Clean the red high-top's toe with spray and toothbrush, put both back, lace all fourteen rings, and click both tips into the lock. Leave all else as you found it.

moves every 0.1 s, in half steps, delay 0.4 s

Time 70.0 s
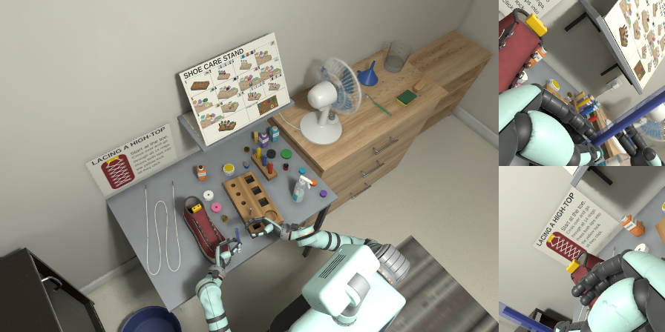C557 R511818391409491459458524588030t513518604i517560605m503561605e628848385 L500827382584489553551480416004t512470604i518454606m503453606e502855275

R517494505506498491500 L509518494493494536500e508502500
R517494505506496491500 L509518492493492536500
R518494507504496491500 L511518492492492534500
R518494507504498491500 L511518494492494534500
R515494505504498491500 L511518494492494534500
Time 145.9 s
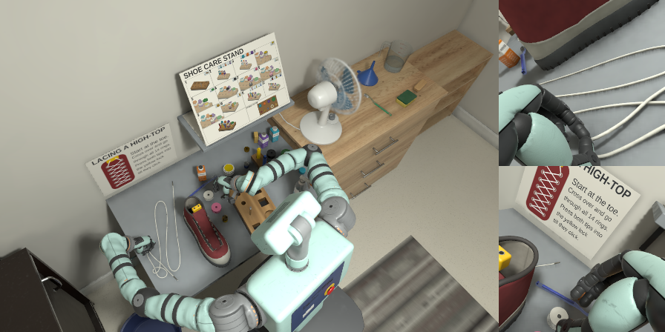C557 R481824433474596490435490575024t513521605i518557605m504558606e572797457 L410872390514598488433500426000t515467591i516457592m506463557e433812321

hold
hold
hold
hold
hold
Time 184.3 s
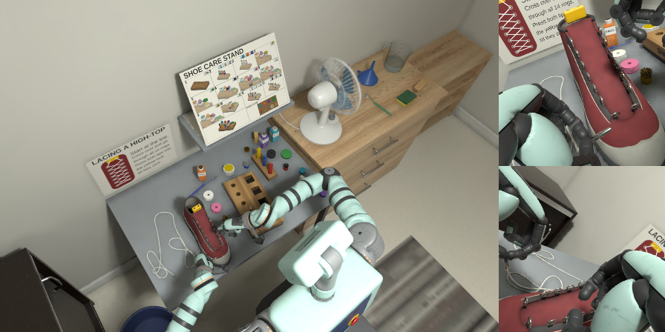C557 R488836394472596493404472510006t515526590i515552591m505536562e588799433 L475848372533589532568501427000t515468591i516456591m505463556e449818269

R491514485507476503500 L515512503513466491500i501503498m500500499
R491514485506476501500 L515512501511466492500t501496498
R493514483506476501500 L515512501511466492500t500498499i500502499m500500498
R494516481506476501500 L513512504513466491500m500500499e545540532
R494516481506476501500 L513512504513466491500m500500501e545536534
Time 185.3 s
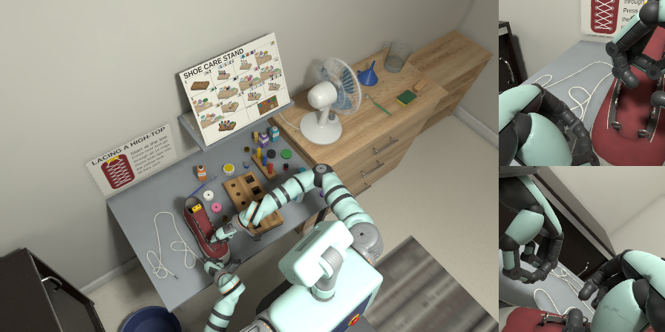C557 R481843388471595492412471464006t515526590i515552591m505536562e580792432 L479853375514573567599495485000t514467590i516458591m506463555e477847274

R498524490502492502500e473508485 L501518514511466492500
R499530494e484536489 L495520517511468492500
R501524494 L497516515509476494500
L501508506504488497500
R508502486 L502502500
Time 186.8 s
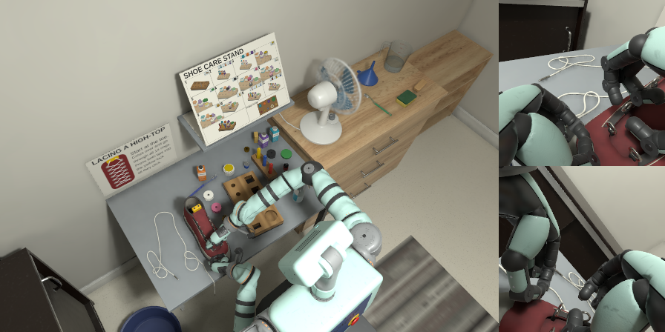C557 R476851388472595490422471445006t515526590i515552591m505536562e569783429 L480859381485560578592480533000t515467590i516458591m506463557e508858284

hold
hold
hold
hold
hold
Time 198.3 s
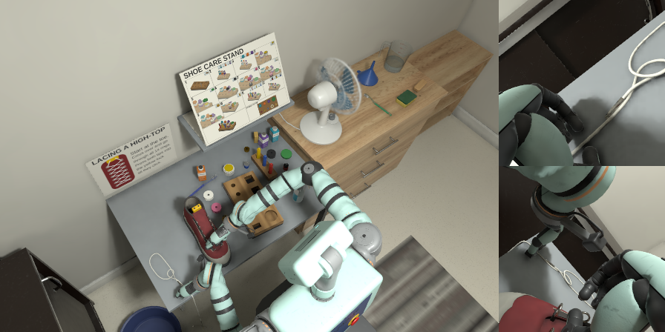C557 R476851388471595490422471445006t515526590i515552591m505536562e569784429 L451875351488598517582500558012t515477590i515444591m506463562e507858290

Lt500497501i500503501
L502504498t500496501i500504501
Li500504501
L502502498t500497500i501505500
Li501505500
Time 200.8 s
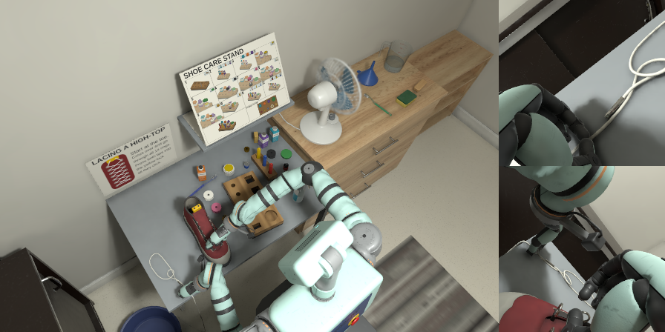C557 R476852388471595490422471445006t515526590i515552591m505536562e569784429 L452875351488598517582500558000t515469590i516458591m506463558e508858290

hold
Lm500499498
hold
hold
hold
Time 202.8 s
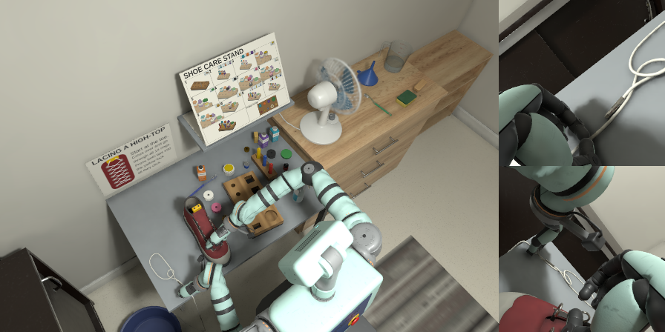C557 R476852388472595490422471445006t515526590i515552591m505536562e569784429 L452875351488598517582500558000t515469590i516458591m506462553e508858290

hold
hold
hold
hold
hold
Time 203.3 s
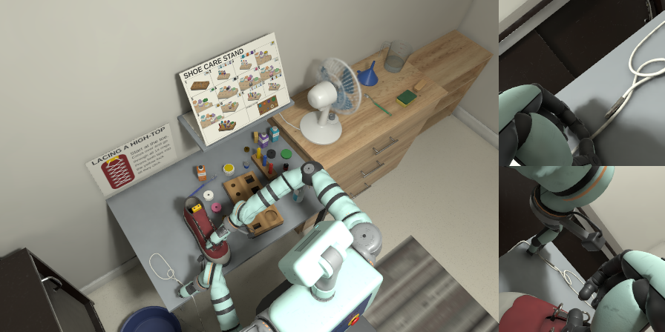C557 R476852388472595490422471445006t515526590i515552591m505536562e569784429 L452875351488598517582500558000t515469590i516458591m506462553e508858290

hold
hold
hold
hold
hold
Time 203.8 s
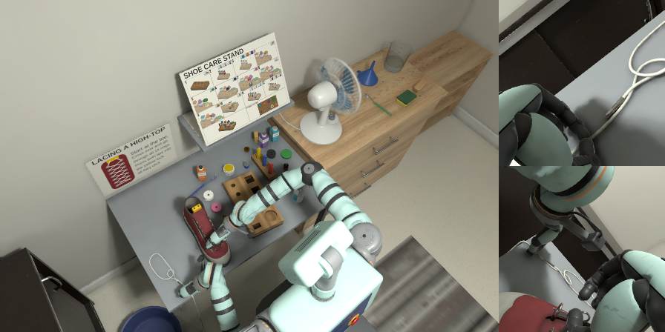C557 R476852388472595490422471445006t515526590i515552591m505536562e569784429 L452875351488598517582500558000t515469590i516458591m506462553e508858290

hold
hold
hold
hold
hold
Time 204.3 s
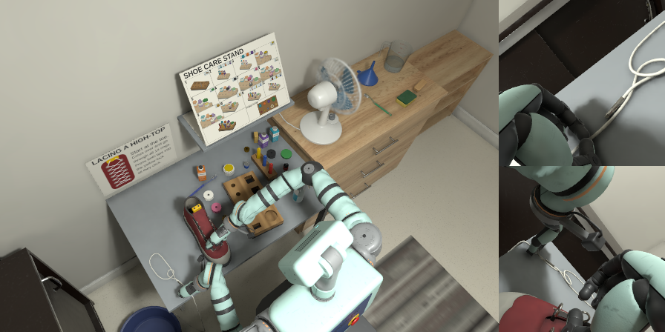C557 R476852388472595490422471445006t515526590i515552591m505536562e569784429 L452875351488598517582500558000t515469590i516458591m506462553e508858290

hold
hold
hold
hold
hold
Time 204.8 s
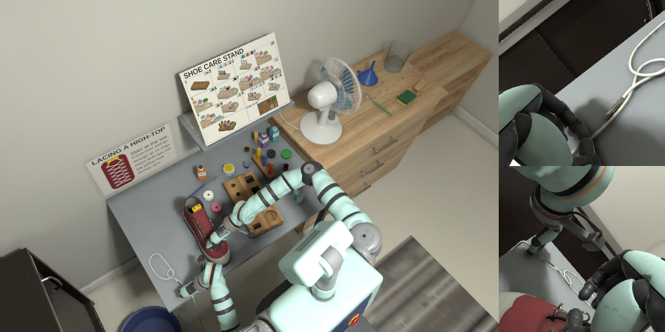C557 R476852388472595490422471445006t515526590i515552591m505536562e569784429 L452875351488598517582500558000t515469590i516458591m506462553e508858290

hold
hold
hold
hold
hold
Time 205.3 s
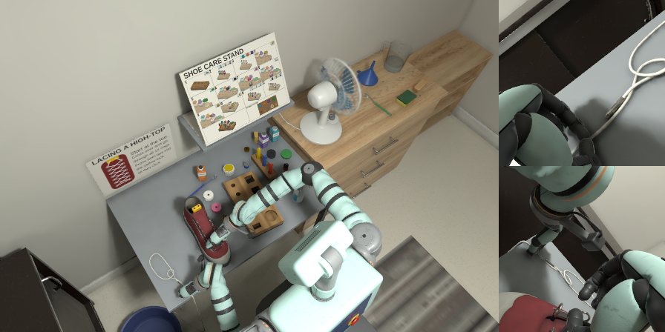C557 R476852388472595490422471445006t515526590i515552591m505536562e569784429 L452875351488598517582500558000t515469590i516458591m506462553e508858290

hold
hold
hold
hold
hold
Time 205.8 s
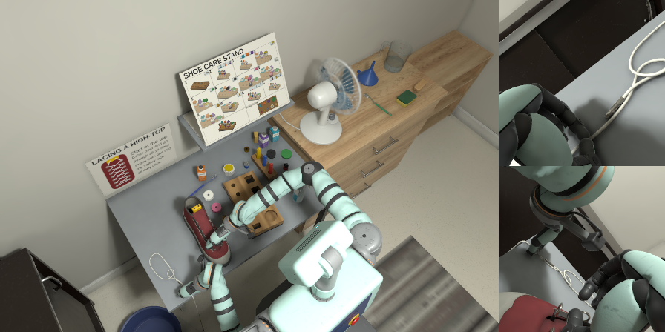C557 R476852388472595490422471445006t515526590i515552591m505536562e569784429 L452875351488598517582500558000t515469590i516458591m506462553e508858290

hold
hold
hold
hold
hold
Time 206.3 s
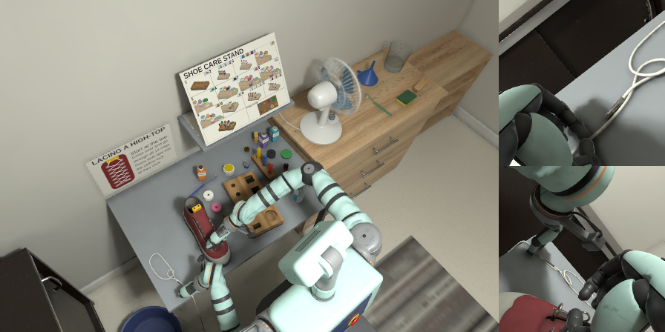C557 R476852388472595490422471445006t515526590i515552591m505536562e569784429 L452875351488598517582500558000t515469590i516458591m506462553e508858290

hold
hold
hold
hold
hold
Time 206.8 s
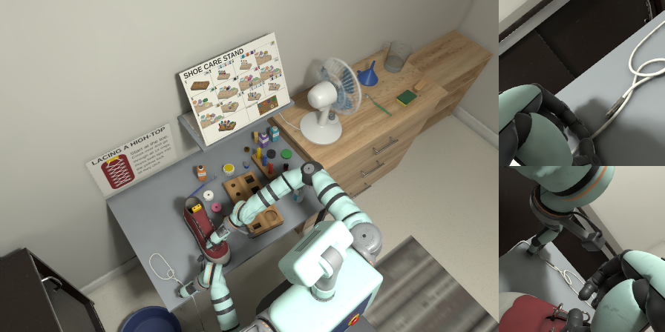C557 R476852388472595490422471445006t515526590i515552591m505536562e569784429 L452875351488598517582500558000t515469590i516458591m506462553e508858290

hold
hold
hold
hold
hold
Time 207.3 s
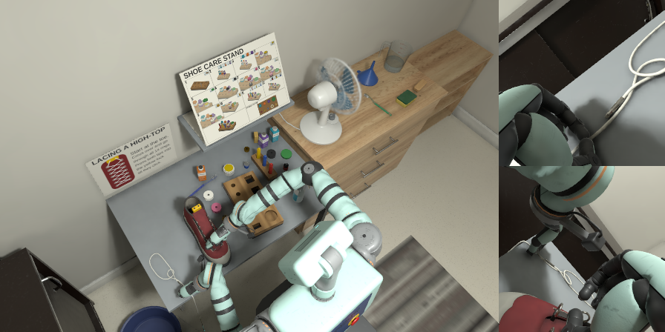C557 R476852388472595490422471445006t515526590i515552591m505536562e569784429 L452875351488598517582500558000t515469590i516458591m506462553e508858290

hold
hold
hold
hold
hold
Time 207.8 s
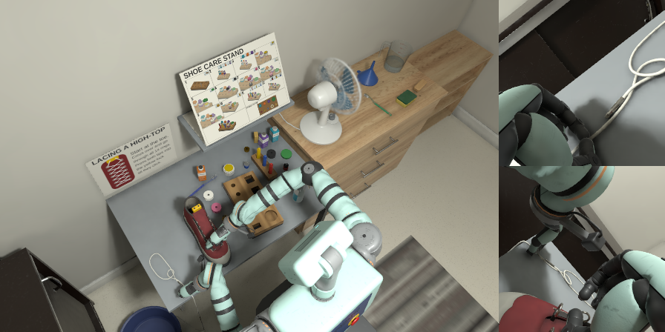C557 R476852388472595490422471445006t515526590i515552591m505536562e569784429 L452875351488598517582500558000t515469590i516458591m506462553e508858290

hold
hold
hold
hold
hold
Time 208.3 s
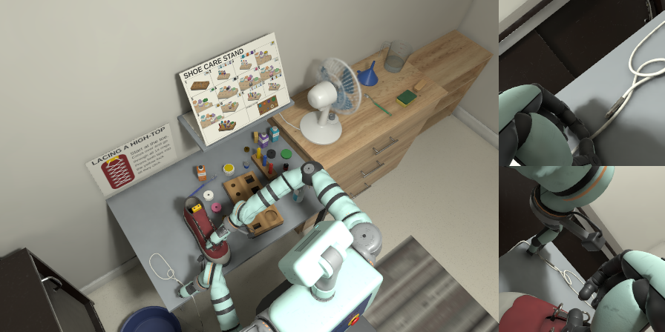C557 R476852388472595490422471445006t515526590i515552591m505536562e569784429 L452875351488598517582500558000t515469590i516458591m506462553e508858290

hold
hold
hold
hold
hold
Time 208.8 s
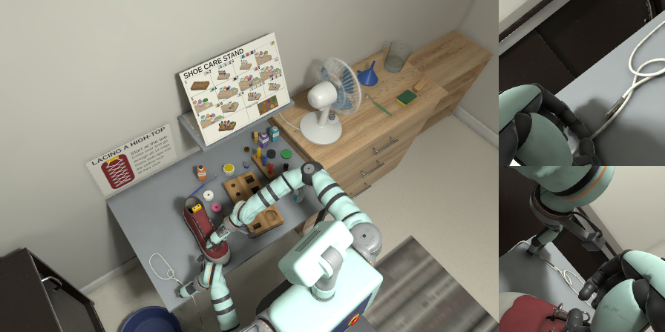C557 R476852388472595490422471445006t515526590i515552591m505536562e569784429 L452875351488598517582500558000t515469590i516458591m506462553e508858290

hold
hold
hold
hold
hold
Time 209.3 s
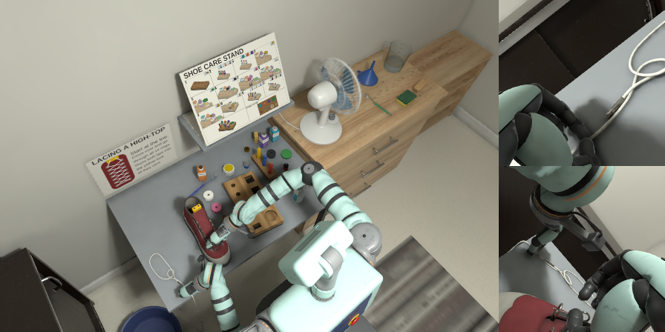C557 R476852388472595490422471445006t515526590i515552591m505536562e569784429 L452875351488598517582500558000t515469590i516458591m506462553e508858290

hold
hold
hold
hold
hold
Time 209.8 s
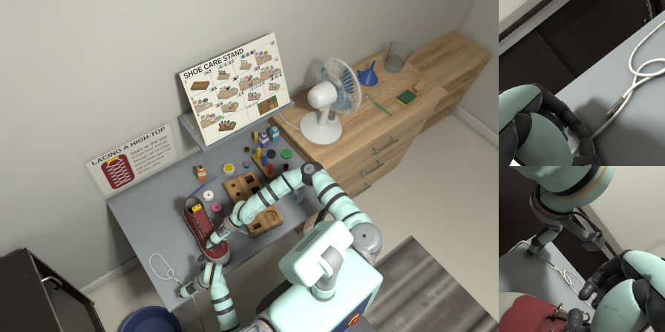C557 R476852388472595490422471445006t515526590i515552591m505536562e569784429 L452875351488598517582500558000t515469590i516458591m506462553e508858290

hold
hold
hold
hold
hold
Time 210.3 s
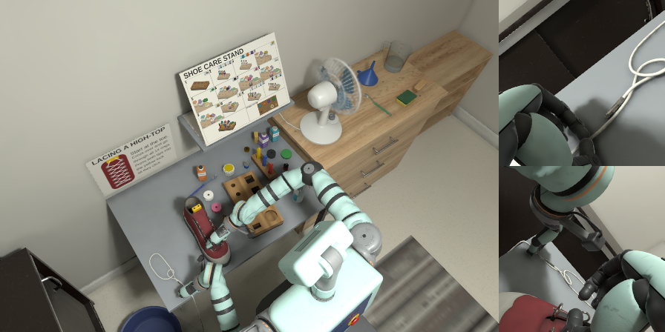C557 R476852388472595490422471445006t515526590i515552591m505536562e569784429 L452875351488598517582500558000t515469590i516458591m506462553e508858290

hold
hold
hold
hold
hold
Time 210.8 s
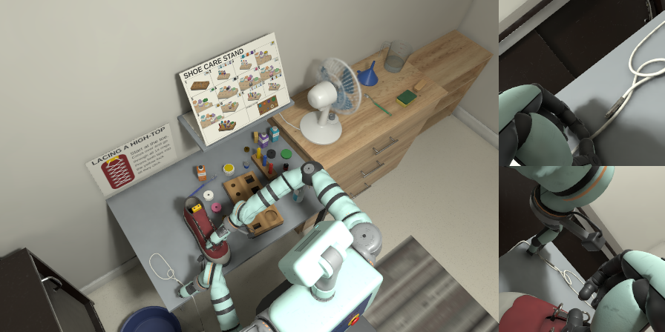C557 R476852388472595490422471445006t515526590i515552591m505536562e569784429 L452875351488598517582500558000t515469590i516458591m506462553e508858290

hold
hold
R507492484 L500498500
R511484482 L500492502
R519480484 L497486505500502500500t501493497i502507496
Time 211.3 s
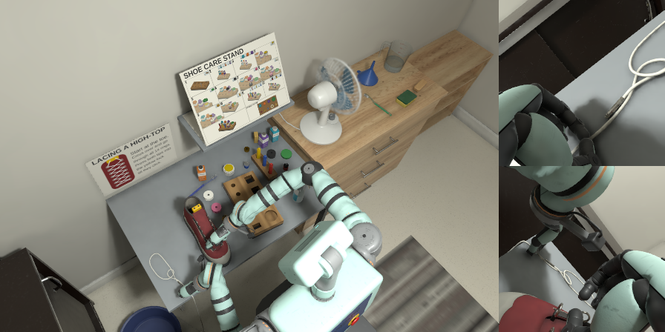C557 R476852388472595490422471445006t515526590i515552591m505536562e569784429 L452875351488598517582500558000t515469590i516458591m506462553e508858290

R528478486 L489482508498504500500t500495498i501504497
R537474489 L483478516496506499500t500496499i501504498m500500501
R541472490 L479478518496508499500
R530484488 L488486512m500501502
R517496482 L498496502498502500500
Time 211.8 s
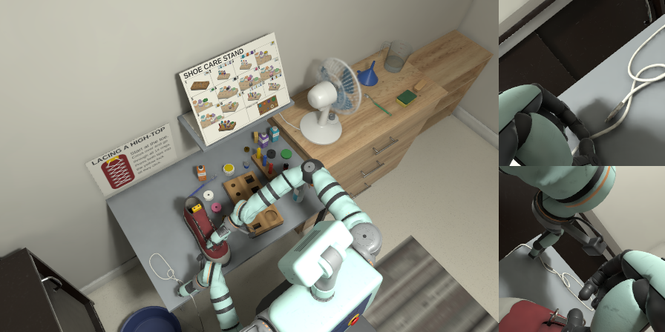C557 R477849387471595490422471445006t515526590i515552591m505536562e569780429 L451873352488598517582500557000t515469590i516458591m506462553e508858292

L502500498
hold
hold
hold
R511502482e500538500
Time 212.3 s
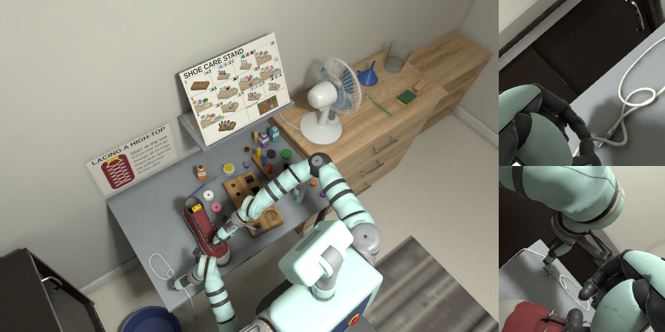C557 R483843389471595490422471445006t515526590i515552591m505536562e575774431 L447869355490598514584501554000t515469591i517457592m506463554e504856297

R510502480
hold
hold
hold
hold
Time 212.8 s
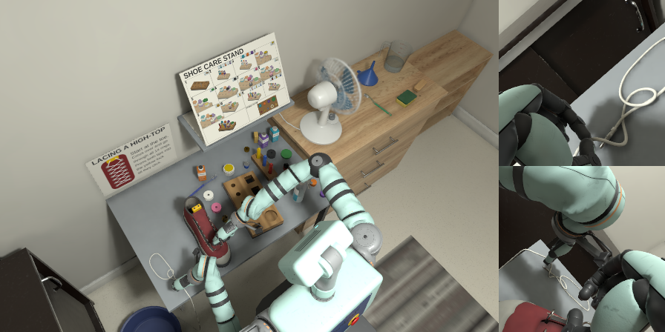C557 R483843389472595490422471445006t515526590i515552591m505536562e575775431 L447869355490598514584501554000t515469591i517457592m506463555e504856297

R511502482
hold
hold
hold
hold
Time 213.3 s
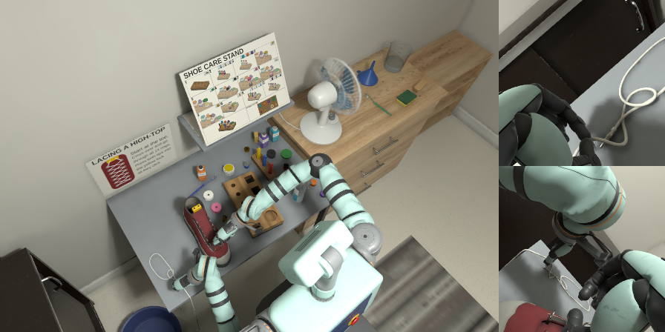C557 R483843388471595490422471445006t515526590i515552591m505536562e575776432 L447869355490598514584501554000t515469591i517457592m506463555e504856297

L489468508501512504500
L477434517502524508500e438484528
L471424520502528508500e430480528
L471426520502528508500e430476530
L473424519502528510500
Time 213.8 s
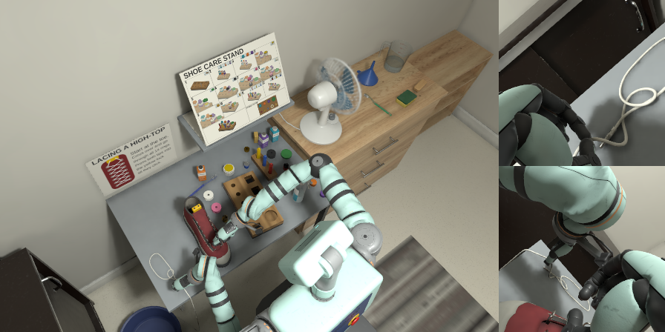C557 R483843388471595490422471445006t515526590i515552591m505536562e575776432 L447869355490598514584501554000t515469591i517457592m506463555e504856297

L475422519502528512500
L481418518505528515500
L484414513508528521500e423466503
L486412511509528525500e417462494
L488412511509526525500t501495498i501505497e422458495
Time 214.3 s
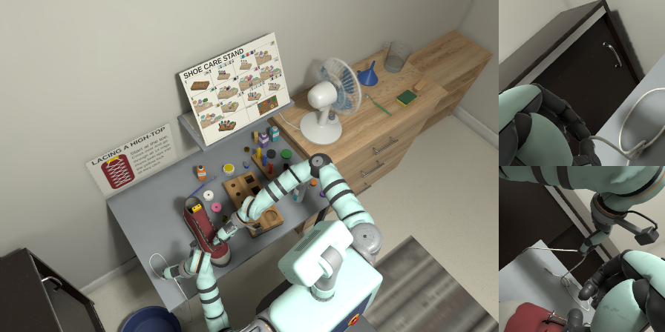C557 R483843388471595490422471445006t515526590i515552591m505536562e575776432 L438849361486597518595507531000t515469591i517458592m506463555e492853301

L488412512510526522500t501494497i501506496m500499499e423452493
L488412512510526522500e422448489
L488412512509526525500t500493496i499507495e422444485
L488412511509528525500t500492495m500500499e425440482
L488412511510528522500t500491495i498507495e430436477
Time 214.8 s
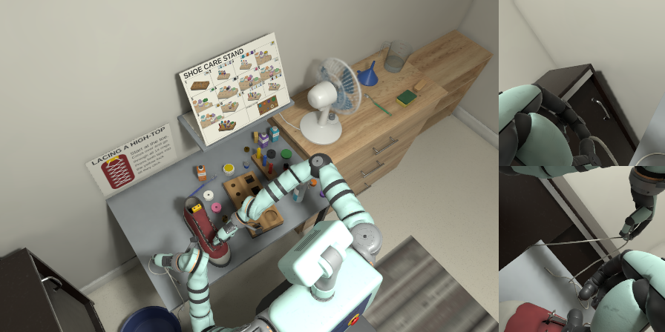C557 R483843388471595490422471445006t515526590i515552591m505536562e575776432 L432825365474592529596525507000t515469591i517458592m506463555e476846302

L488412511510526522500e436434476
L489410508510524522500e443436479
L493408505510522522500e452440485
L500404500510516522500e463444499
L507400493512510522500e471448510
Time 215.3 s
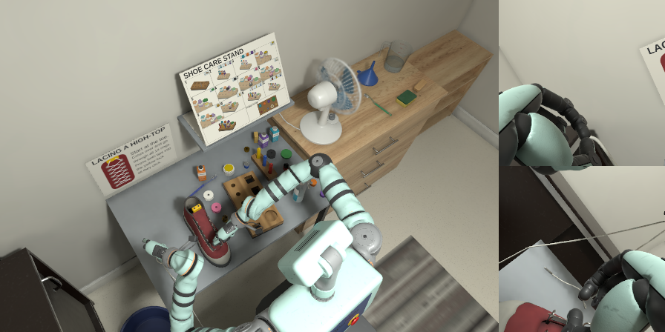C557 R483843388471595490422471445006t515526590i515552591m505536562e575776432 L427800370464582545587547486000t515468591i517458592m506462553e459833298

L510398490512508522500t501493496e474448513
L508398490512506522500t501492496e476448515
L509398492512506522500e478448514
L509400492512508522500e482448514
L508400490512508522500e486450511
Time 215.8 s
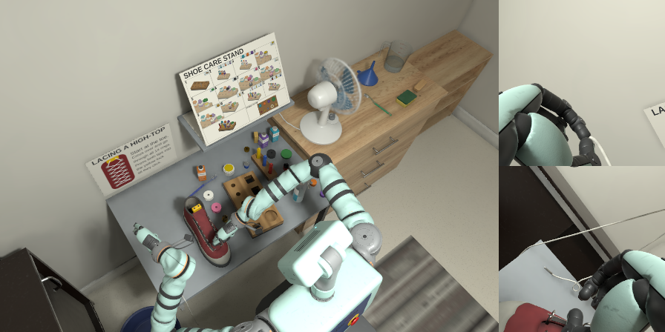C557 R483843388471595490422471445006t515526590i515552591m505536562e575776432 L425773371456568559572566477000t515468591i517458592m506462553e447817295

L508398490512506520500e488450512
L508398490512506522500
L510400490510508522500
L508402490510508522500
L506400491512508522500
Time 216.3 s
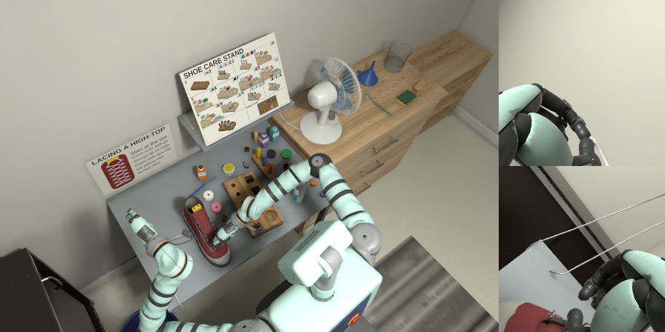C557 R483843388471595490422471445006t515526590i515552591m505536562e575776432 L425745370447551568554582481000t515468591i517458592m506462553e441802297

L507400493512506522500
L509400492512506522500
L512402489512506518500
L513406485511504514500
L513408485511502512500
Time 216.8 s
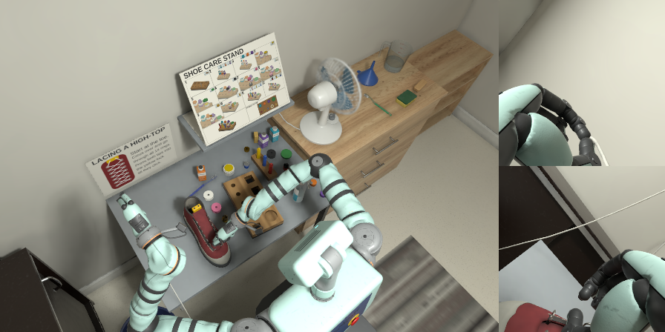C557 R483844388471595490422471445006t515526590i515552591m505536562e575776432 L426716368443533576535593486000t515468591i517458592m506462553e438786298

L514410487511500512500
L516410487511500512500
L516410487510500510500
L515410485510500510500
L516410487508500511500
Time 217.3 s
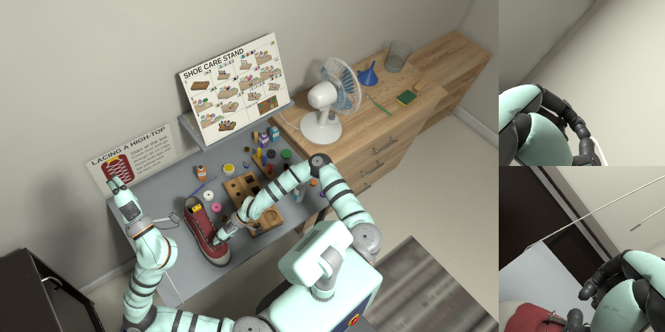C557 R483843388471595490422471445006t515526590i515552591m505536562e575776432 L427688366442516580520598494000t515468591i517458592m506462553e439769301

L516412487508500511500
L518412486510502510500
L516410489511502512500
L516410487511500512500
L516412487510500510500
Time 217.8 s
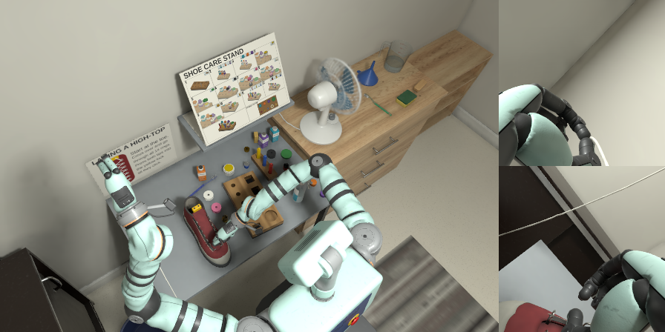C557 R483844388471595490422471445006t515526590i515552591m505536562e575776432 L430662362441504581510600502000t515468591i517458592m506462553e444752306

L518412488508500511500
L518412488509500513500
L518420488508500511500i501508495
L515454493505500507500
L510488498
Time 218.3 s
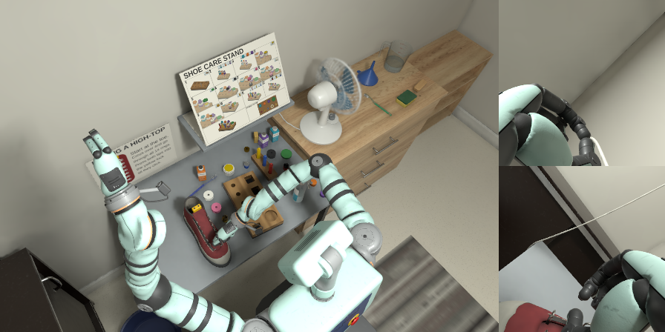C557 R483844388471595490422471445006t515526590i515552591m505536562e575776432 L432636358442491581500599511000t515468591i517458592m506462553e454734309

L505504503t501493496i501507495
Lt501495498i501505497
Lt501496498i501504497
Lm500500501
L512504498
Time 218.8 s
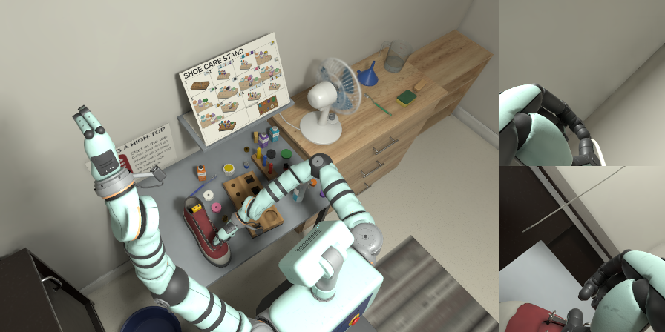C557 R483843388471595490422471445006t515526590i515552591m505536562e575776432 L435619355443483580493598516000t514468591i516458592m506462553e466720308

L514504497
Lm500500501
hold
L506504499
hold
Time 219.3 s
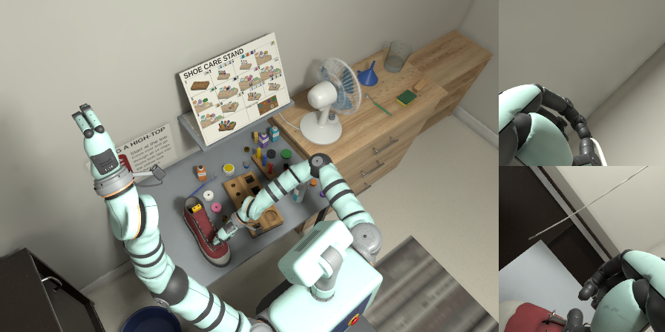C557 R483843388471595490422471445006t515526590i515552591m505536562e575776432 L435619356443482580492598516000t515469591i518458592m506462554e466721308

hold
hold
hold
hold
hold
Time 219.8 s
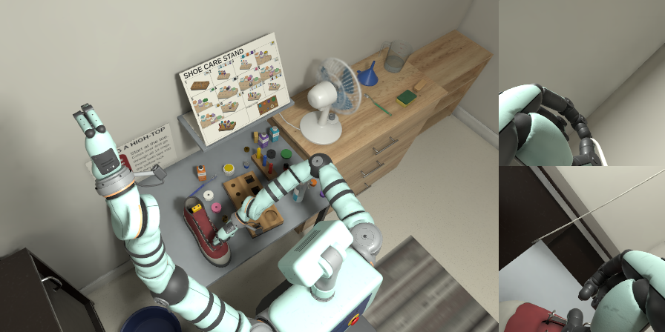C557 R483843388471595490422471445006t515526590i515552591m505536562e575776432 L435619356443483580492598516000t515469591i518458592m506462554e466721308

hold
hold
hold
hold
hold
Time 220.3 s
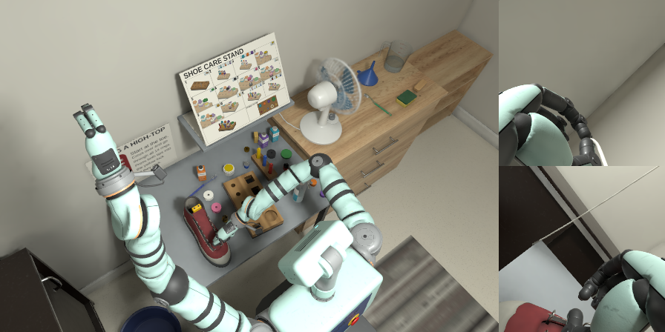C557 R483843388471595490422471445006t515526590i515552591m505536562e575776432 L435619356443483580492598516000t515469591i518458592m506462554e466721308

hold
hold
hold
hold
hold
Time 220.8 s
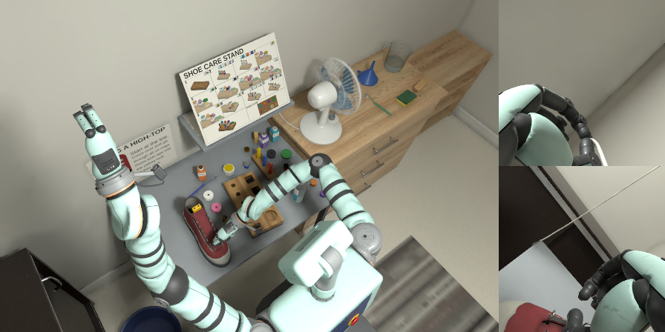C557 R483843388471595490422471445006t515526590i515552591m505536562e575776432 L435619356443483580492598516000t515469591i518458592m506462554e466721308

hold
hold
hold
hold
hold
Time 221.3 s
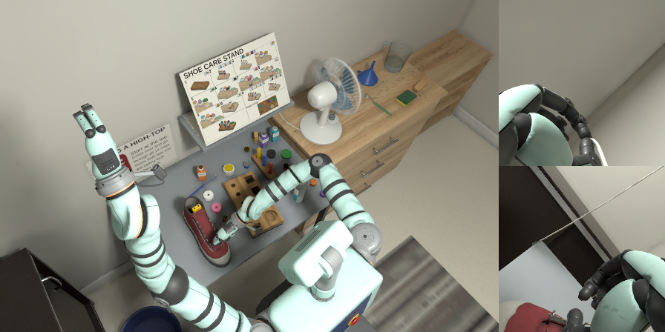C557 R483843388471595490422471445006t515526590i515552591m505536562e575776432 L435619356443483580492598516000t515469591i518458592m506462554e466721308

hold
hold
hold
hold
hold
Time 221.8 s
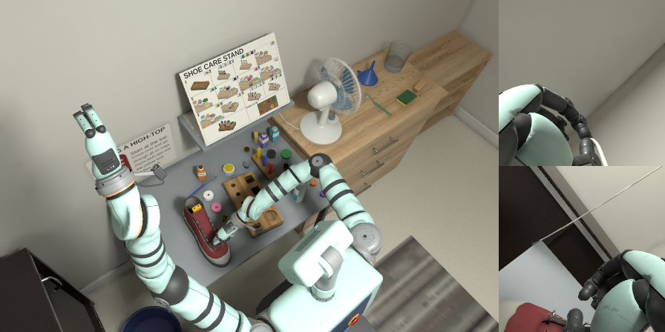C557 R483843388471595490422471445006t515526590i515552591m505536562e575776432 L435619356443483580492598516000t515469591i518458592m506462554e466721308

hold
hold
hold
hold
hold
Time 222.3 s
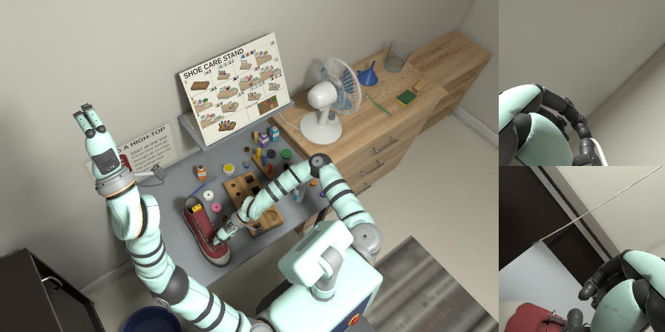C557 R483843388471595490422471445006t515526590i515552591m505536562e575776432 L435619356443483580492598516000t515469591i518458592m506462554e466721308

hold
hold
hold
L512490498504500501500
L514476497507500505500
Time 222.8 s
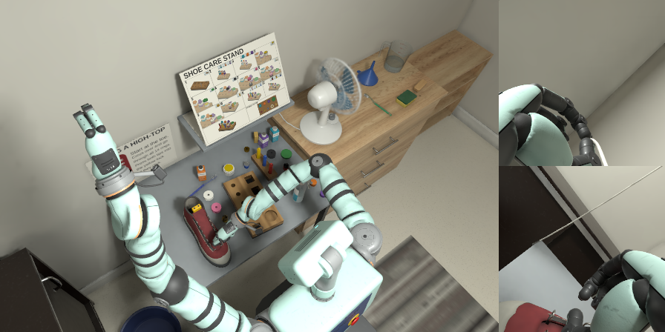C557 R483843388471595490422471445006t515526590i515552591m505536562e575776432 L435619356443483580492598516000t515469591i518458592m506462554e466721308

L518472497507500507500
L518476497507500505500
L516488497
hold
L507508497
